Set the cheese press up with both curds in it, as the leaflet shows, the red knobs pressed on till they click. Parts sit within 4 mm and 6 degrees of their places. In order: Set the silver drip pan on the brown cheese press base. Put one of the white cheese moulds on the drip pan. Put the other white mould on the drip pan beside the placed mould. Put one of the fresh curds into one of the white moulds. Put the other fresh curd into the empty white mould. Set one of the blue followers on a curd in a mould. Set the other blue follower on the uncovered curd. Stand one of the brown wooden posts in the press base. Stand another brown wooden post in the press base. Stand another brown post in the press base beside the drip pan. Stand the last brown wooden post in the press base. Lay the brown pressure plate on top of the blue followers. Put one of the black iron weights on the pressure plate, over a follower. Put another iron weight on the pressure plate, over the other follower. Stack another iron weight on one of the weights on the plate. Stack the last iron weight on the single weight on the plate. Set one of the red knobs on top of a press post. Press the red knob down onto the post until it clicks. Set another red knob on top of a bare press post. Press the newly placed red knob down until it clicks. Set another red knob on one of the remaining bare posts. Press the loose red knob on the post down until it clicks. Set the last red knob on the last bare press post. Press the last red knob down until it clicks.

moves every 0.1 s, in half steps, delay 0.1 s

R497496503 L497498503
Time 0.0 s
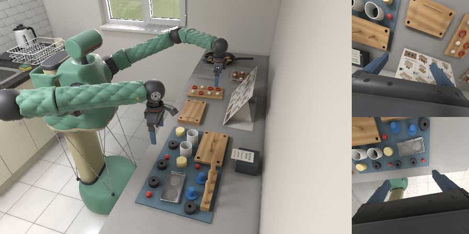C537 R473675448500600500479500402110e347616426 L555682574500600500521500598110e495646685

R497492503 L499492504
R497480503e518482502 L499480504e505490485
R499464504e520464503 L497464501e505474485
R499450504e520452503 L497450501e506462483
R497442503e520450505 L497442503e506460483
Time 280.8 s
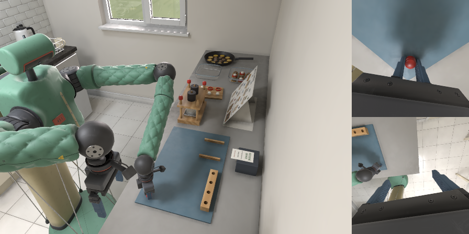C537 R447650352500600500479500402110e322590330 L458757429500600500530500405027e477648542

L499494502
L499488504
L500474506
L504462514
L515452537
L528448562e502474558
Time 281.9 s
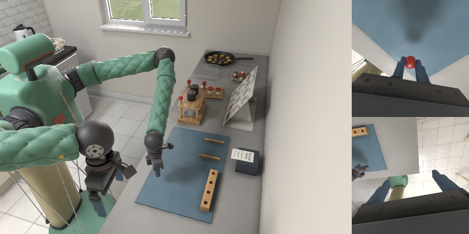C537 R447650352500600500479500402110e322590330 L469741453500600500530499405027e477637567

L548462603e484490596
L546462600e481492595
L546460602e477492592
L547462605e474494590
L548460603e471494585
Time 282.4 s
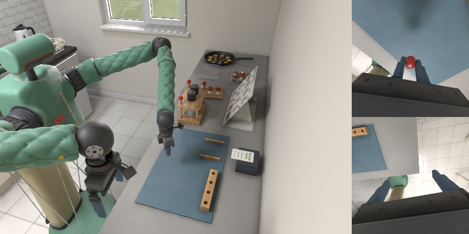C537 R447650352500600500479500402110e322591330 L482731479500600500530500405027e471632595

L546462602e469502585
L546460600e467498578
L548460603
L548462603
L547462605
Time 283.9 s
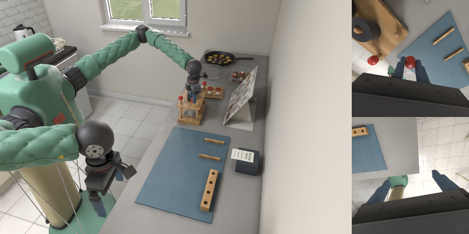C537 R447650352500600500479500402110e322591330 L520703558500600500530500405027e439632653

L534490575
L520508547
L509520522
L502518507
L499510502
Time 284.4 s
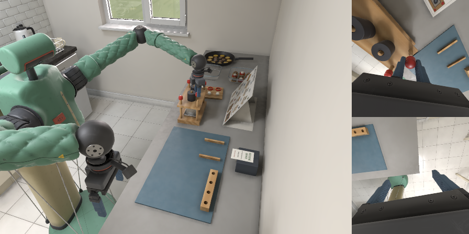C537 R448650352500600500479500402110e322591330 L527704571500600500530500405027e434635658

hold
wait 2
L497498501
hold
hold
L498498499
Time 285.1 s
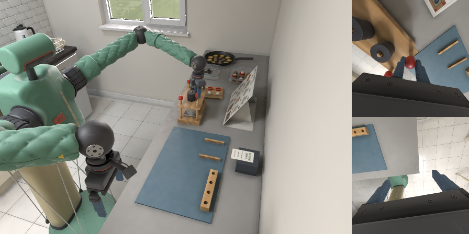C537 R448650352500600500479500402110e322591330 L527705571500600500530500405027e435636658

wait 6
L498500499
L496506499
L497518497
L499528497
L498530499
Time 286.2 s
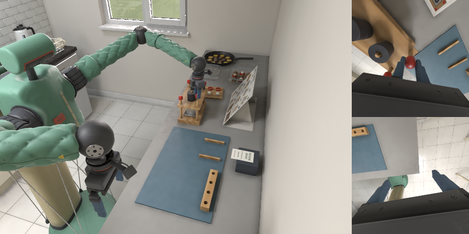C537 R447650352500600500479500402110e322591330 L527707571500600500530500405027e435636658

L497528501
L497518501
L497508501
hold
hold
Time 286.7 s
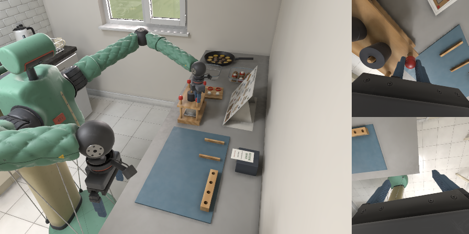C537 R448650352500600500479500402110e322591330 L527714570500600500530500405027e436639658

L498500499500500500511
hold
hold
hold
L497494501
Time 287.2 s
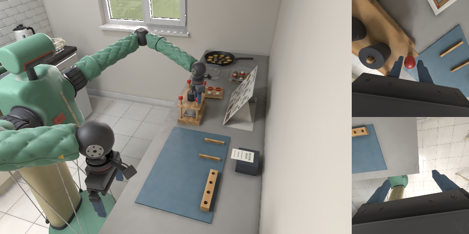C537 R448650352500600500479500402110e322591330 L527714570500600500530500405038e436639658

L497488501
L497478501e508486488
L497466501
L498462499
L498472499
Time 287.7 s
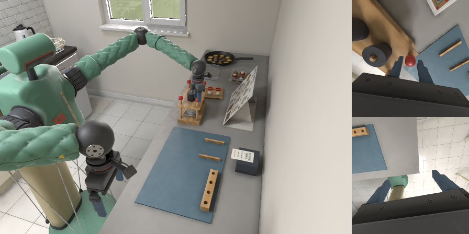C537 R448650352500600500479500402110e322591330 L527710570500600500530500405038e435637658

L498484499
hold
hold
L497498501500500500462
hold
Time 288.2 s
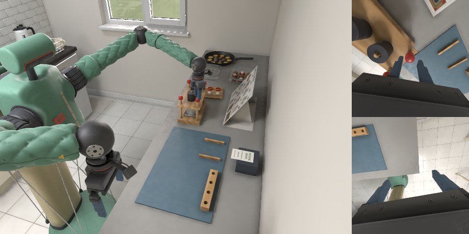C537 R448650352500600500479500402110e322591330 L527707570500600500530500405038e435636657

hold
hold
hold
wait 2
L497500501
L497504501
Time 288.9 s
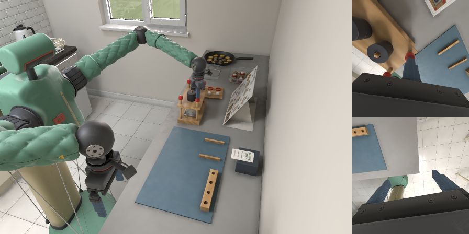C537 R448650352500600500479500402110e322591330 L527707570500600500530500405000e435636657

L497514501
L497522501
L497526501
L497538501
L499542504
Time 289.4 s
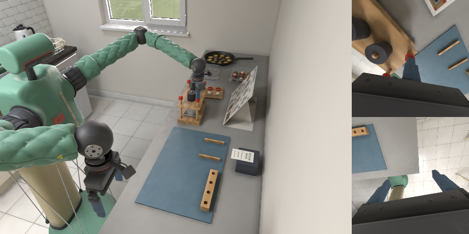C537 R447650352500600500479500402110e322591330 L527709570501600500530500405000e436637657

L500544506
hold
L498544506
hold
hold
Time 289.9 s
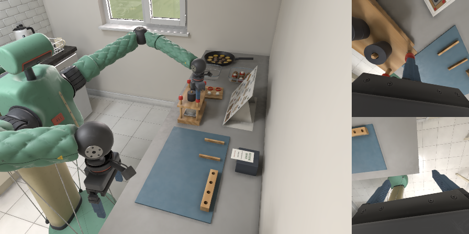C537 R447650352500600500479500402110e323590330 L527709570501600500530500405000e436637657

L496540505
L494536504
L494522504
L494506506499500502520
L496478505e502488494
L495448503500500500540
L494418500501500498540
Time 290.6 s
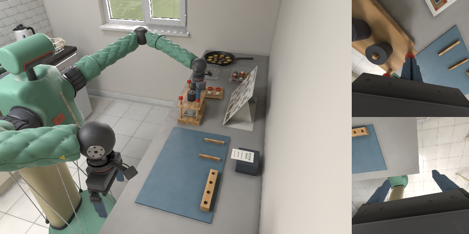C537 R448650352500600500479500402110e323591330 L527708570499600500530500405015e436637657

L492414499500500500540
L494428500
L496448499500500500505
L499472502
L502486501
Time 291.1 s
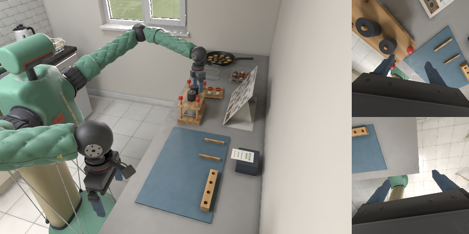C537 R447649352500600500479500402110e322591330 L526691570500600500531500405081e434631657

L499494502
hold
hold
hold
hold
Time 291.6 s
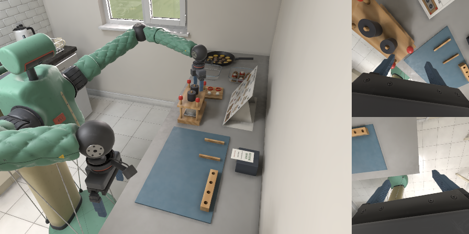C537 R448650352500600500479500402110e322591330 L527689570500600500530500405081e434631657

hold
hold
hold
hold
hold
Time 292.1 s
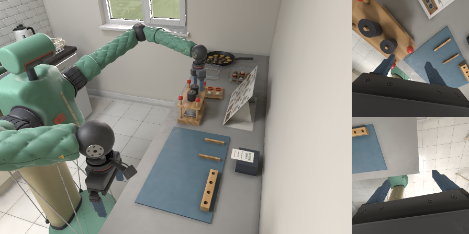C537 R448650352500600500479500402110e322591330 L527689570500600500530500405081e434631657

hold
hold
hold
hold
hold
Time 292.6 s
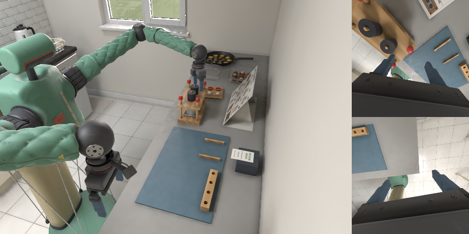C537 R447650352500600500479500402110e322591330 L527689570500600500530500405081e434631657

done
